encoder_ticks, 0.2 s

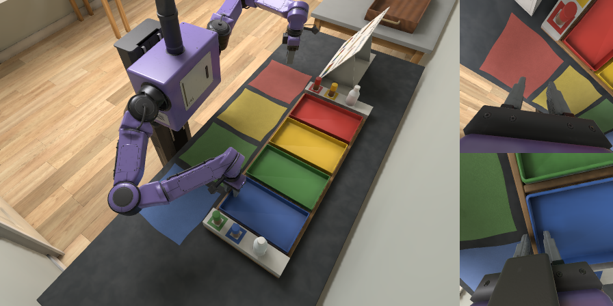R joints 54 64 116 125 -70 -112 9, 406 -230 845, 1 0 -100, 100 -8 1, 30. L joints 75 106 116 127 60 120 5, 340 431 991, 0 -1 -100, 39 -92 0, 44. Torso joints 713. Base. Camera 654 -631 1800, -30 48 -83, 87 50 -3
2658,2779,3363,3471,1247,771,2145,30,2901,3250,3369,3490,2730,3408,2108,44,713,0,0,2048

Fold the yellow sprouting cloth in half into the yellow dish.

2705,2785,3384,3486,1335,709,2187,30,2901,3250,3371,3489,2730,3410,2107,44,712,0,0,2048
